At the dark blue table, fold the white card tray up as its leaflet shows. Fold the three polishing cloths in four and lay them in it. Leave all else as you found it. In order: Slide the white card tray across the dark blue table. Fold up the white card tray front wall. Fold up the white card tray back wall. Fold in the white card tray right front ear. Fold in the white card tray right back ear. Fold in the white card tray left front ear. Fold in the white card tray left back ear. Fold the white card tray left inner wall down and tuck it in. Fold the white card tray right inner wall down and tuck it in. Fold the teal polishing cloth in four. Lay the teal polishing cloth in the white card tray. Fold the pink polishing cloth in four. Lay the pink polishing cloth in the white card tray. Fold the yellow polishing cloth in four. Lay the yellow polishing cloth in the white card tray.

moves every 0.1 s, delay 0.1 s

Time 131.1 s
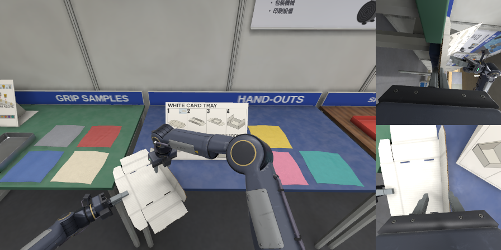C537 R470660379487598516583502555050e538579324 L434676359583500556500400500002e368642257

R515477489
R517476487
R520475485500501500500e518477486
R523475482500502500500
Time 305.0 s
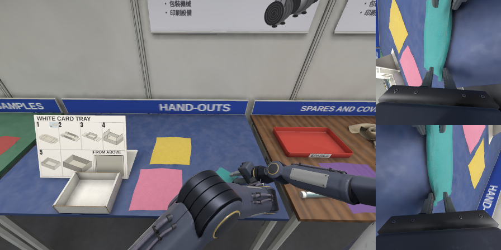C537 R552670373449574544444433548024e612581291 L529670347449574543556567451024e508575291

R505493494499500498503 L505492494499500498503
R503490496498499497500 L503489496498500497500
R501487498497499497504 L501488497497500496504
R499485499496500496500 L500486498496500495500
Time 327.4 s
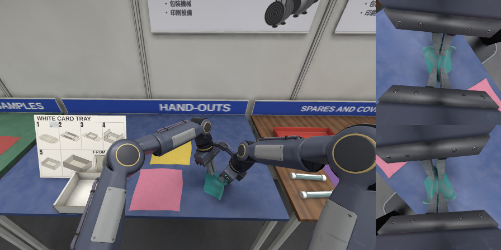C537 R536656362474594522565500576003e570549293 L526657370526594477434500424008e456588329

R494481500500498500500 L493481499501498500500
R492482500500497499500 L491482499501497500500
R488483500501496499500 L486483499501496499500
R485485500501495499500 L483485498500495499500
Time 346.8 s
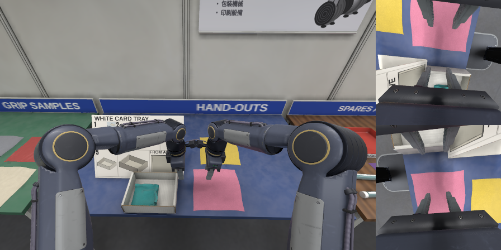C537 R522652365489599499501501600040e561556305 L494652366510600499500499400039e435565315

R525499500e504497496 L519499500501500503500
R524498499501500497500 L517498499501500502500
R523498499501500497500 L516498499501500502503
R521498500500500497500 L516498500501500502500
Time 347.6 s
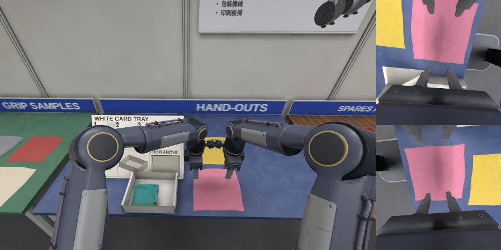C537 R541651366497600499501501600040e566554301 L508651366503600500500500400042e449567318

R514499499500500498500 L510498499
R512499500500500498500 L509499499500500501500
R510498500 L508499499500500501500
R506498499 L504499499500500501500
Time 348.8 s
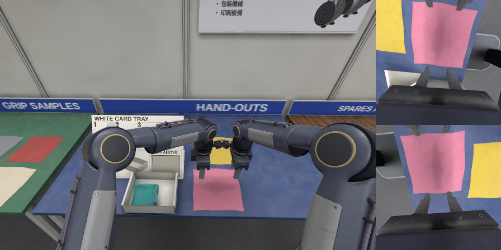C537 R548651366499600500501500600043e568553300 L513651366500600500500500400042e455568318

R499499499
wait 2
R500501499500500499500 L499503499
R500504499 L498506500
R500509499 L499510499
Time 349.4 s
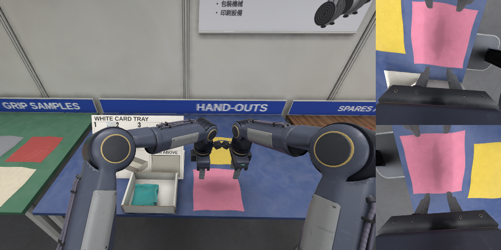C537 R548651366500600500501500600043e568553300 L513652366500600500500500400042e455569319

R501514498 L500514498
R501518497 L500518498500501500500
R500519498 L500520499
R500521498 L500521499
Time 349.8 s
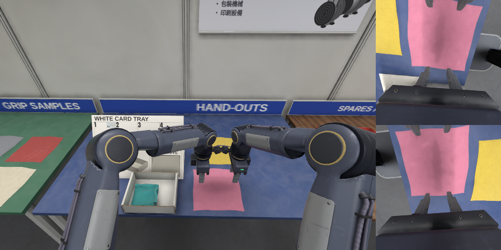C537 R548658365500600500501500600043e567555303 L513658366500600500499500400042e456571320

R501522498 L500522498
R501521498501501500500 L501521498
R501520498 L501521498500501500500
R501518497 L500518498
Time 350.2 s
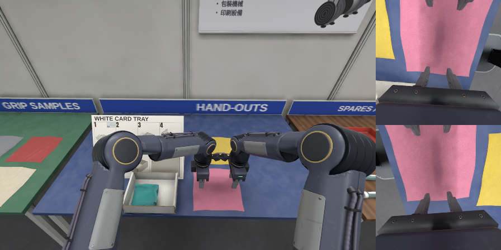C537 R549668365500600500502500600043e567558306 L514668365500600500499500400042e457575322

R501516497 L500516498
R500511498 L500511499
R500507499 L500507499
R500503499 L500503499
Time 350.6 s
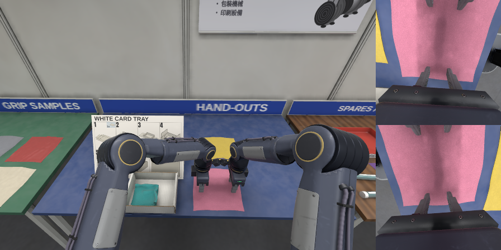C537 R549674364500600500502500600043e567561309 L514674365500600500498500400042e459578324

hold
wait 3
L499499499
L498499499
hold
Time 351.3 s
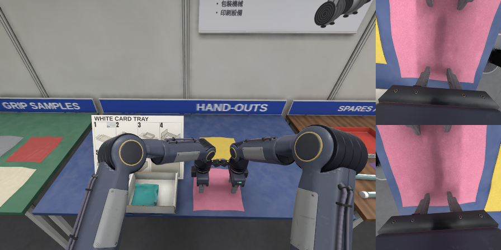C537 R549675364500600500502500600043e567562310 L514675365500600500498500400042e459578324

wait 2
R499500499 L500500499
R499501499 L500502499
R500502499 L499503499
R500503499 L499503499
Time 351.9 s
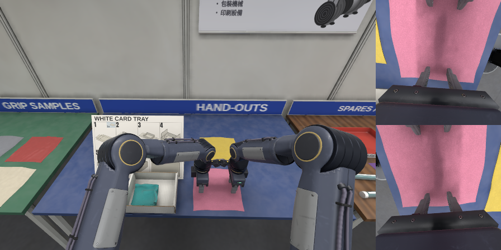C537 R549675364500600500502500600043e567562310 L514675365500600500498500400042e459578324

R500503499 L499503499
R499502499 L500503499
R499501500500501499493 L500502499500500500493
hold
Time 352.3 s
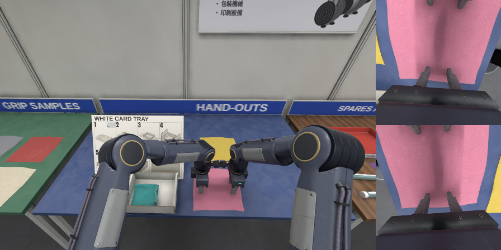C537 R549676364500600500502500600043e567563311 L514677365500600500498500400042e459579325

R500500499500500500500
R500501499 L499502499500500500497
hold
R500501499500500500496
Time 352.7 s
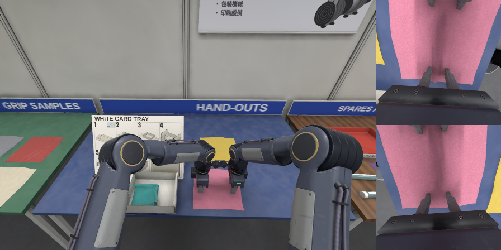C537 R549677364500600500502500600036e567563311 L514677366500600500498500400033e459579325

R500502499 L499503499
hold
R500502499500500500493 L499503499500500500493
hold
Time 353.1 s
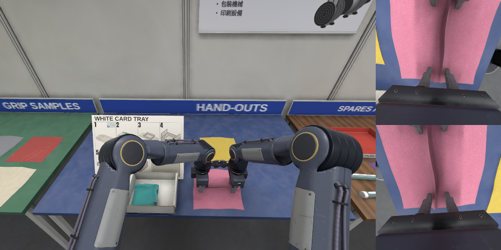C537 R549677365500600500502500600032e567563311 L514677366500600500498500400033e459579325

R500502499500500500497 L499502498500500500497
hold
hold
hold
R500501499500500500493 L499503499500500500493
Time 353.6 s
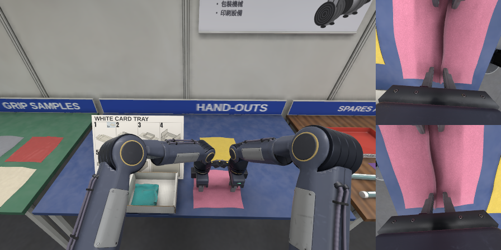C537 R549677365500600500502500600023e567563311 L514677366500600501498501400023e459579325

hold
R499502499500500500497 L499502499500500500497
hold
hold
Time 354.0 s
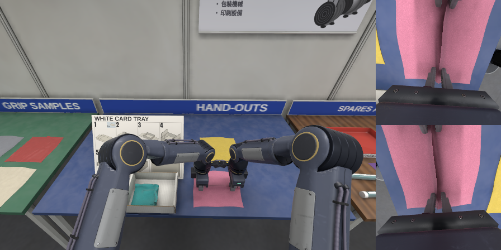C537 R549677365500600500503500600014e567563311 L514677366500600501498501400014e459579325

R500502499
R500502499500500500495 L499503499500500500495
hold
R500502499500500500497 L499503499500500501497
L499502499
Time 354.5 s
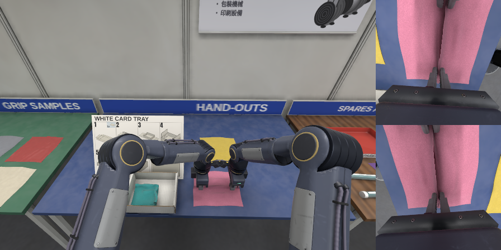C537 R549677365500600500503500600008e567563311 L514677366500600501498501400007e459579325

R500502499500500499497
L499503499
L499503499499500500497
hold
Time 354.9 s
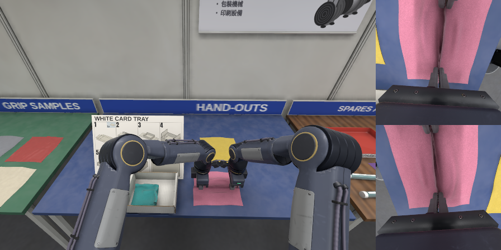C537 R549677365501600500502500600002e567563311 L514677366500600501498501400003e459579325

hold
R500499499500500501500 L499500498500501500500
R500496499 L499497499
R500494500 L499495499
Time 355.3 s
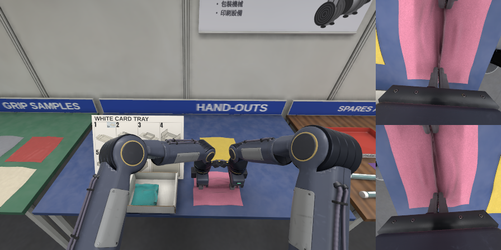C537 R549677365500600500503500600002e567563311 L514677365500600500498500400003e459579325

R500492500 L500492500
R499491500 L500491500
R499491500 L500490500
R499490501 L499490501
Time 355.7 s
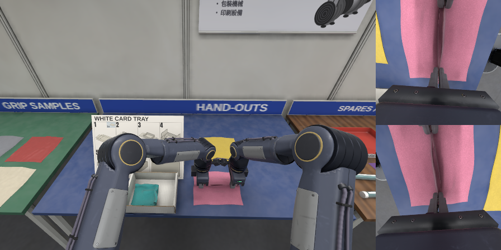C537 R549674365500600500502500600002e567562310 L514674366500600500497500400003e459578324

R499488501500499500500 L499489501
R499487502 L499488502
R499487504 L500486503
R499486505 L499486504500499500500
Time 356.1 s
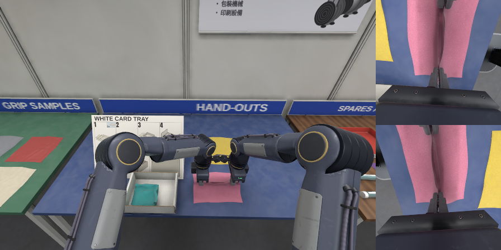C537 R549669366500600500502500600002e567560308 L514669366500600500497500400003e458576323

R499485506500499500500 L499485505
R499485507 L499485505
R499485507500499500500 L499485506501499500500
R499484507 L499484506
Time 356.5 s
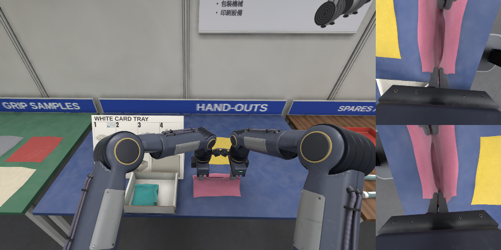C537 R549663369500600500501500600002e568559307 L514663369500600500498500400003e458575322

R499483507500499500500 L499483506500499500500
R499483508500498500500 L499483506500498500500
R499484508500497500500 L499484506500497500500
R498488509500495500500 L499487503500495500500
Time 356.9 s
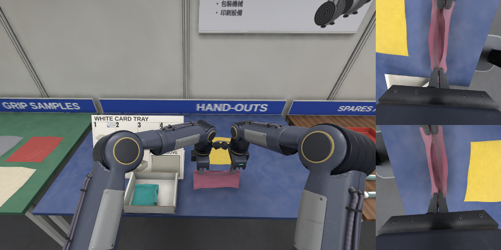C537 R549656372499600500499500600002e567559306 L514656372500600500500500400003e458574321

R498491510500492499500 L499491500500492500500
R498495510500489499500 L499495497500489500500
R497497511501487500500 L499498495500487500500
R497499511501486500500 L500499494500486500500
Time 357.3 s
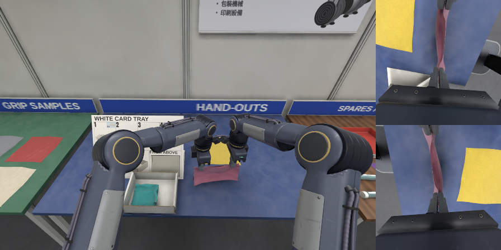C537 R548652377500600499488501599002e567560308 L514652373500600500512500401003e459572320

R497499511500486500500 L500499494500486500500
R497499510500486500500 L501499494500486500500
R496499510500486500500 L501499495500486500500
R496499509501487500500 L501499495500487500500
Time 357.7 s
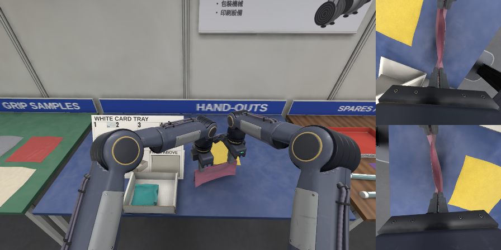C537 R547652382500600500467500595002e567564312 L514652370500600500532500405003e459570319

R495499509501487500500 L502499495500487500500
R495499508500488500500 L502499495500488500500
R495499508500489500500 L502499495500489500500
R495499507501490500500 L502499496500490500500
